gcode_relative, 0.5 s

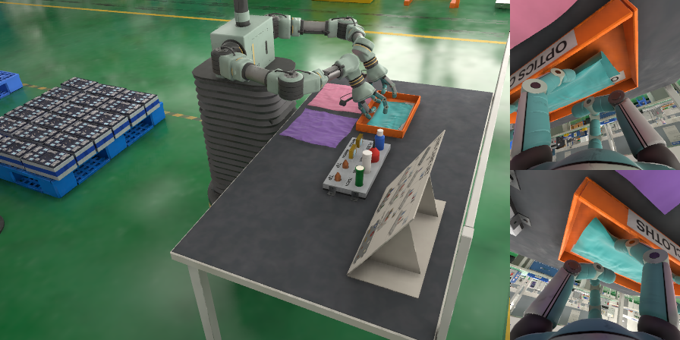R 655 -73 51, 50 0 -86, 0 100 0, 54, tips 0 23 116, 35 21 147, -36 21 146. L 655 118 52, 51 0 -86, 0 100 0, 56, tips 0 -26 111, 36 -20 147, -35 -20 146. Base. Camera 1060 -1712 990, -43 69 -58, 88 47 -9

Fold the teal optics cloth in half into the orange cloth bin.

T1 G91 G1 X-33.5 Y0.0 Z42.2 A0.1 B3.0 C0.0 S54.2
T1 M100 (thumb) 0.0 -0.6 -4.7
T2 G91 G1 X-34.0 Y-0.3 Z42.0 A0.1 B3.0 C0.0 S55.5
